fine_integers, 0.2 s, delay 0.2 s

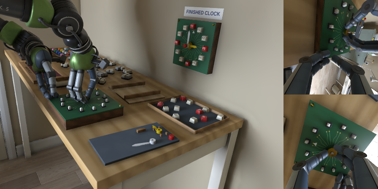R 468 -75 866, -2 -1 -100, -71 -70 2, 13, tips 0 -14 142, 12 16 145, -12 16 145. L 377 -32 870, 23 -65 -72, 25 -68 69, 3, tips 0 11 145, 12 -10 147, -12 -9 147. Base. Camera 395 -709 1129, 35 86 -37, 93 -35 6
46754,-7463,86629,28836,-12041,-167,1278,0,-1428,14197,1152,1557,14508,-1151,1564,14516,37686,-3231,87005,23476,4145,1621,334,0,1096,14522,1152,-956,14670,-1151,-940,14654,0,0,0

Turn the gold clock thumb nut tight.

46865,-7417,86675,27551,-15061,5,28,0,1343,12514,1151,-893,13376,-1152,-814,13347,37688,-3286,86440,23440,4128,1638,1230,0,1115,14530,1152,-1753,14869,-1151,-2031,14951,-11,3,-2
